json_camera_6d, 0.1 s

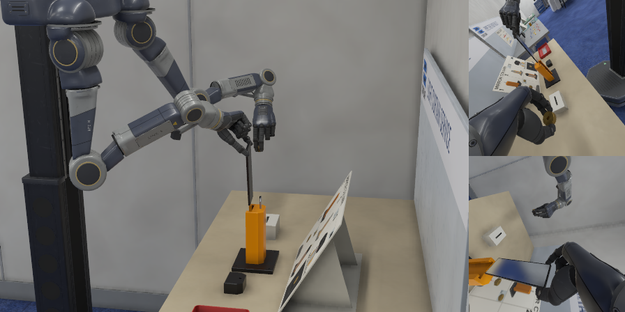R 34 -26 1867, 67 70 24, 19 -47 86, 31, tips 14 14 124, 14 75 125, 6 45 62, -11 43 56, -22 42 51. L 84 -33 2273, 1 96 28, 5 -28 96, 21, tips 14 -27 124, 23 -63 125, 6 -64 125, -10 -43 56, -22 -42 51. Base. Camera 871, -1 -96 -29
{"right": {"position": [0.034, -0.026, 1.867], "rotation": [-0.715, 0.536, 0.448, 0.186, -0.473, 0.862], "gripper": 0.031, "thumb": [0.014, 0.014, 0.124], "index": [0.014, 0.075, 0.125], "middle": [0.006, 0.045, 0.062], "ring": [-0.011, 0.043, 0.056], "little": [-0.022, 0.042, 0.051]}, "left": {"position": [0.084, -0.033, 2.273], "rotation": [-0.998, -0.002, 0.056, 0.054, -0.283, 0.958], "gripper": 0.021, "thumb": [0.014, -0.027, 0.124], "index": [0.023, -0.063, 0.125], "middle": [0.006, -0.064, 0.125], "ring": [-0.010, -0.043, 0.056], "little": [-0.022, -0.042, 0.051]}, "base": [0.000, 0.000, 0.000]}

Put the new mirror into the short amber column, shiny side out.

{"right": {"position": [0.033, -0.014, 1.870], "rotation": [-0.718, 0.535, 0.445, 0.178, -0.478, 0.860], "gripper": 0.016, "thumb": [0.015, 0.037, 0.120], "index": [0.017, 0.053, 0.120], "middle": [0.006, 0.045, 0.062], "ring": [-0.010, 0.043, 0.056], "little": [-0.021, 0.041, 0.051]}, "left": {"position": [0.084, -0.033, 2.273], "rotation": [-0.998, -0.002, 0.056, 0.054, -0.282, 0.958], "gripper": 0.006, "thumb": [0.015, -0.048, 0.117], "index": [0.022, -0.053, 0.121], "middle": [0.006, -0.054, 0.122], "ring": [-0.010, -0.042, 0.056], "little": [-0.021, -0.041, 0.051]}, "base": [0.000, 0.000, 0.000]}
